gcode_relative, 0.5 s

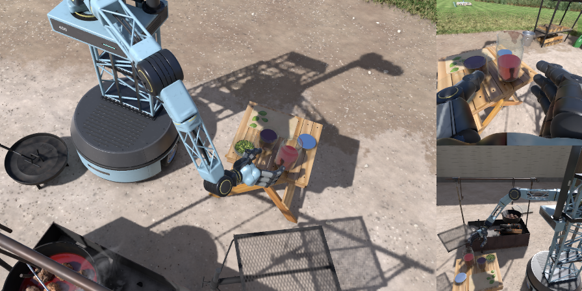R 162 839 633, -82 47 -31, 50 87 0, 104, tips 0 -65 176, 30 63 178, 0 63 178, -30 63 178. Camera 1015 889 1937, -53 -17 -83, -41 91 7

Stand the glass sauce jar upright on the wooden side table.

M2
